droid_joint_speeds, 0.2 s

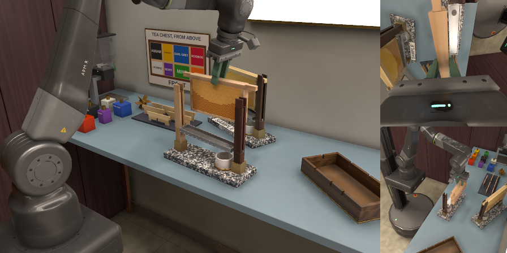R joints 12 35 60 15 87 81, 600 -119 276, 2 25 -97, -100 6 0, 25. Torso joints 428. Camera -254 -661 563, 73 56 -40, 60 -80 -2

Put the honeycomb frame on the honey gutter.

[0.02, -0.17, 0.26, 0.00, -0.09, -0.05, 1.00, 0.000]
